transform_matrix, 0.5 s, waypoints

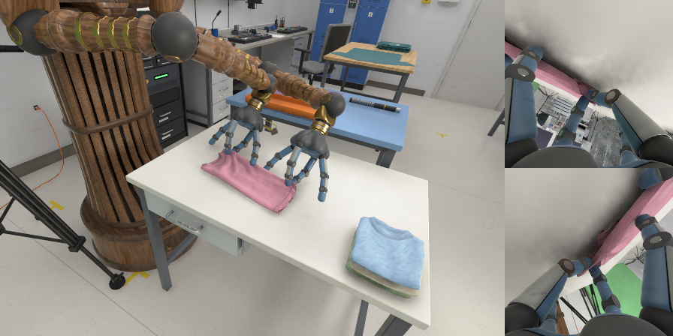R 543 87 734, -5 -67 -74, -18 -73 66, 0, tips 0 -7 180, 115 0 177, 0 12 181, -116 0 177. L 809 69 733, -5 -67 -74, 24 71 -66, 0, tips 0 8 179, 116 0 177, 0 -12 180, -116 0 177. Base. Camera 1063 -553 1231, -45 69 -57, 81 58 6
right matrix: 0.983 -0.176 -0.045 0.543 -0.161 -0.726 -0.668 0.087 0.085 0.664 -0.742 0.734; gripper: 0.000; thumb: 0.000 -0.007 0.180; index: 0.115 0.000 0.177; middle: 0.000 0.012 0.181; ring: -0.116 0.000 0.177
left matrix: -0.969 0.243 -0.047 0.809 0.211 0.713 -0.668 0.069 -0.129 -0.657 -0.743 0.733; gripper: 0.000; thumb: 0.000 0.008 0.179; index: 0.116 0.000 0.177; middle: 0.000 -0.012 0.180; ring: -0.116 0.000 0.177
base: 0.000 0.000 0.000

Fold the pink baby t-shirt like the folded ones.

right matrix: 0.983 -0.176 -0.046 0.543 -0.161 -0.726 -0.669 0.087 0.085 0.665 -0.742 0.734; gripper: 0.026; thumb: 0.000 -0.024 0.178; index: 0.144 0.000 0.158; middle: 0.000 0.023 0.179; ring: -0.145 0.000 0.158
left matrix: -0.969 0.243 -0.047 0.809 0.211 0.713 -0.669 0.069 -0.129 -0.658 -0.742 0.733; gripper: 0.026; thumb: 0.000 0.024 0.179; index: 0.145 0.000 0.159; middle: 0.000 -0.023 0.178; ring: -0.143 0.000 0.160
